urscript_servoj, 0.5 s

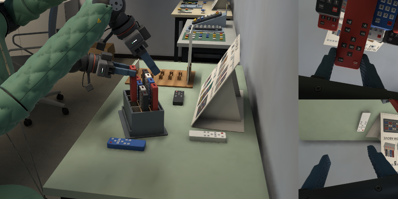R joints 68 52 -42 109 69 -93 27, 825 -322 305, 53 18 -83, -31 95 1, 68. L joints 117 3 -119 115 -135 104 132, 727 -122 220, 92 31 -26, -32 95 0, 42. Torso joints 568. Base. Camera 938 -1290 617, -11 91 -39, 99 12 0
servoj([1.1944, 0.9060, -0.7270, 1.9036, 1.2022, -1.6265, 0.4661]) # right
rq_move(97) # right
servoj([2.0466, 0.0516, -2.0727, 2.0026, -2.3486, 1.8091, 2.2961]) # left
rq_move(158) # left
set_torso([0.568])
set_base([0.000, 0.000, 0.0000])

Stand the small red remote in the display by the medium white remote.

servoj([1.9988, 0.0392, -2.0999, 1.9928, -2.3796, 1.8126, 2.3215]) # left
rq_move(180) # left
set_base([0.000, 0.000, 0.0001])
